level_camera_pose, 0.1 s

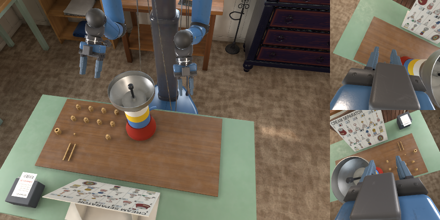R -347 749 683, -22 73 -65, -94 1 33, 60. L 60 835 635, 5 77 -64, -100 0 -7, 36. Base. Camera 1197, -3 84 55, 100 4 0
R413687421478573435406501533060 L515709409505577436400500493036 B500500500

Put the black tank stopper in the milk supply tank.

R406691422475573436407500536060
